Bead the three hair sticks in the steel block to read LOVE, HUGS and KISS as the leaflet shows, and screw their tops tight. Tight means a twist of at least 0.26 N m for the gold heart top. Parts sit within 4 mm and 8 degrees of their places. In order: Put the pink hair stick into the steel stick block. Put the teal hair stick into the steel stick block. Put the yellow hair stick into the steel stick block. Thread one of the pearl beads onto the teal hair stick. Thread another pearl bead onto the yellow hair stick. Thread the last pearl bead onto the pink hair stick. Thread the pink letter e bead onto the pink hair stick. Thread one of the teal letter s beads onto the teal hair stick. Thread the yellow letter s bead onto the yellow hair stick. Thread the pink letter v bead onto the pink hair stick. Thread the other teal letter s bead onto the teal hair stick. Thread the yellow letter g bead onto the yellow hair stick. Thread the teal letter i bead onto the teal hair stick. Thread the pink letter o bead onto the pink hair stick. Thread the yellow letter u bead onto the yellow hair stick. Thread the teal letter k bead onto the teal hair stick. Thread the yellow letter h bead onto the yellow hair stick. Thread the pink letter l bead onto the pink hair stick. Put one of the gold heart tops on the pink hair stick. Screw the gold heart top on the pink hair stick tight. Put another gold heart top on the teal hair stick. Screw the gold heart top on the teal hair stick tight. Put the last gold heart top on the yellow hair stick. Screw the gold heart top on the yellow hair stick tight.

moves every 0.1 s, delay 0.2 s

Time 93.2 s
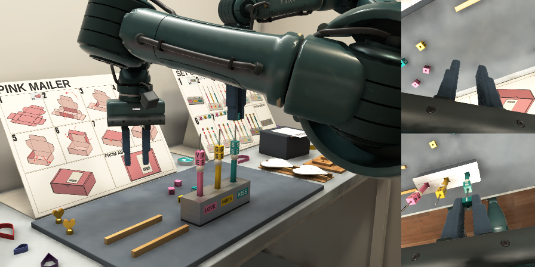C513 R519542474500600500566500575013e585477507 L468564465498600500403498477025e475498390

R500505500
hold
hold
hold
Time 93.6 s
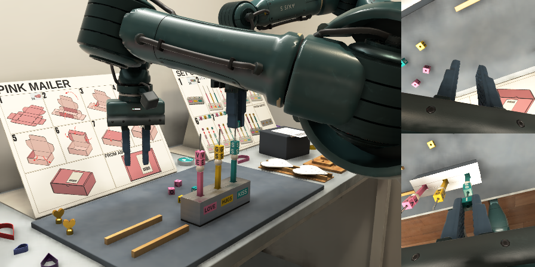C513 R519546474500600500567500575013e585478508 L468564465498600500403498477025e475498390

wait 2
R500508500
R500515500
R500515500
R499511500
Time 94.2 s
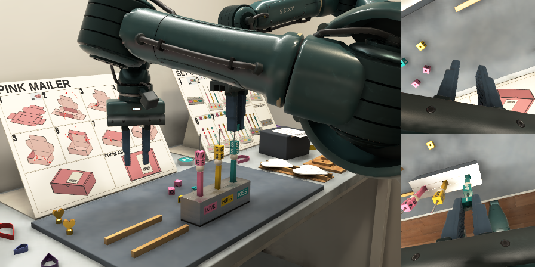C513 R519548474500600500567500575013e584478508 L468564465498600500403498477025e475498390

R500507500
R500504500500500500514
R500502500500500500512
hold
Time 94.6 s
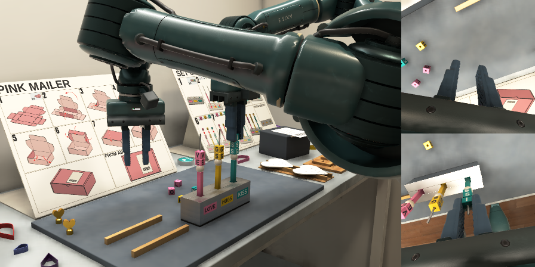C513 R519552474500600500567500575013e583481509 L468564465498600500403498477025e475498390

hold
hold
hold
R489498511
R478496522 L501501502
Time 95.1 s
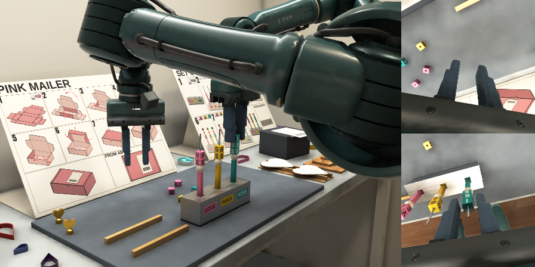C513 R519553474500600500567500574025e583481509 L468564465498600500403498477025e475498390

R475499532500496500500 L506506510
R478505539500492501500e494510502 L512512519
R488513543500489501500e499513506 L517516526
R496518544501486501500 L520518529
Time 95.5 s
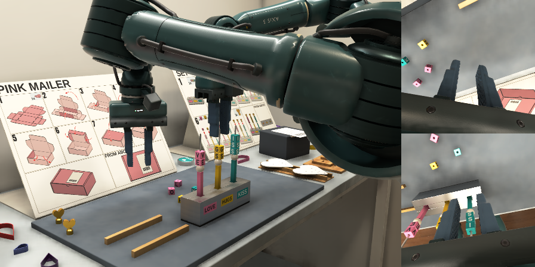C513 R510552485500600499564500577025e580484508 L470566468498600500403499477025e476499392

R501522543501485500500 L521519530
R503523542500484500500 L520518530500500500500
R505523542500484500500 L517516527
R505523542501484501500 L514514522
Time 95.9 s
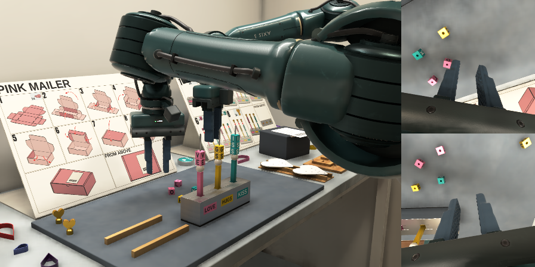C513 R508561504500600500546500589025e581491512 L478574481499600500403499477025e482504405

R504524542500484501500 L508508512e511504513
R504523541500484500500 L503502504
R504522539501484500500
R504519534501486500500
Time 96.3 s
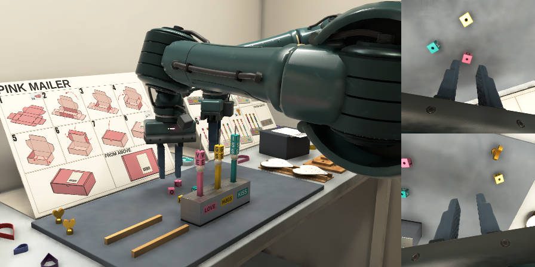C513 R511571523500600499523501597025e583500516 L483579488499600500403499477025e489509415

R502511520500492500500
R500503506
hold
hold
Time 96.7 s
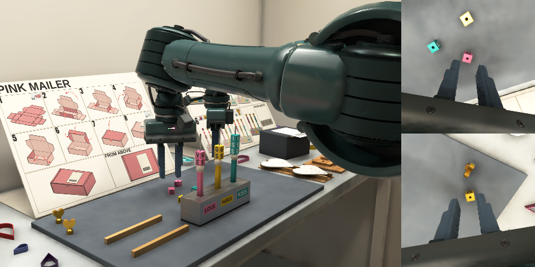C513 R512578535500600499507501600025e583507517 L483579488499600500403499477025e489509415

L501510499
L502520498500501500500
L501521499
L500516500
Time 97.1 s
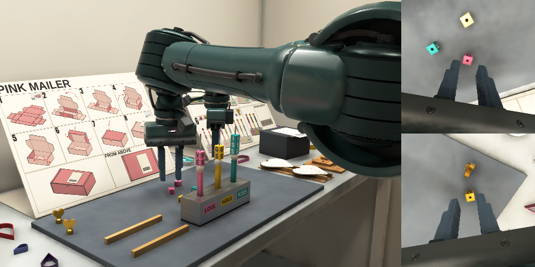C513 R512578535500600500507500600025e583507517 L484581488499600500403499477025e489510415

L501511500
L500507500
L500504500
hold
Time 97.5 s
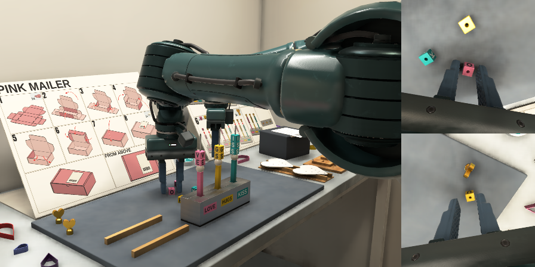C513 R512578535500600500507500600025e583507517 L484588488499600500402499478025e489514415

L500500500
L500500500500500500485
hold
hold
L499500500500500500495
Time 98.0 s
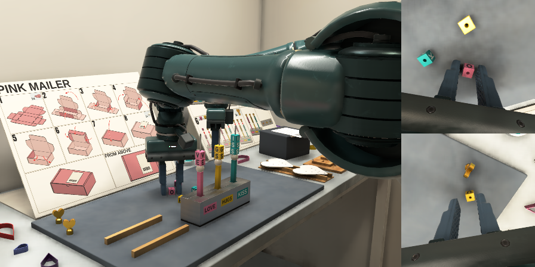C513 R512578535500600500507500600025e583507517 L484589488499600500402499478020e489515415

hold
L500500500
hold
hold
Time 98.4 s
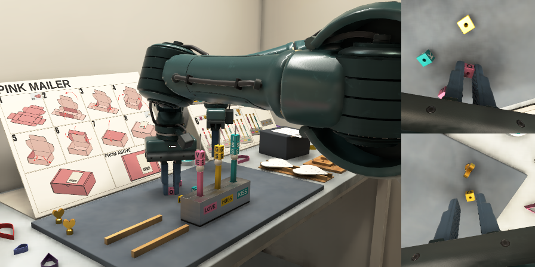C513 R512578535500600500507500600025e583507517 L484589488499600500402499478013e489515415

L502484497500499500500
L504467492500496500500e491476490
L507458483500491500500e487466483
L511458475499487499500
L513459470499484499500
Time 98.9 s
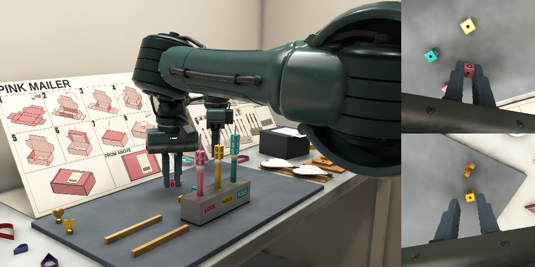C513 R512578535500600500507500600025e583507517 L485582486498600500403498476013e487510413

L515460467499482499500
L516461466500482499500
L515461467499482499500e494470470
L515462467499482500500
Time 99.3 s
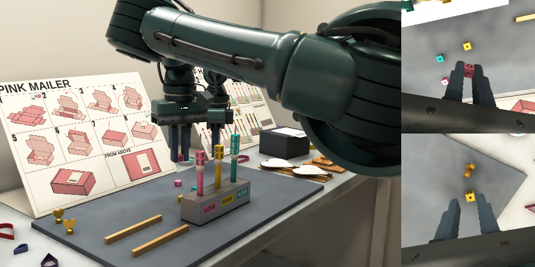C513 R512578535500600500507500600025e583507517 L490564474498600500411499454013e481495400

L515463467499483500500
L514470471499485499500
L511479477499487499500
L506490487499492500500
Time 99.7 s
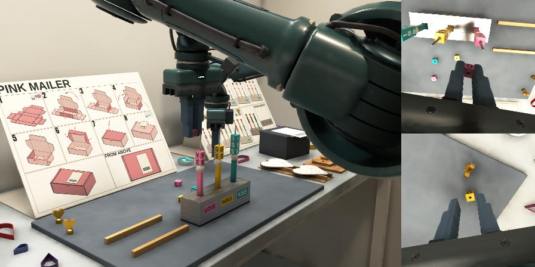C513 R512578535500600499507500600025e583507517 L496549461498600501425499434013e479483387

L502497496
hold
hold
L500506500500501499500
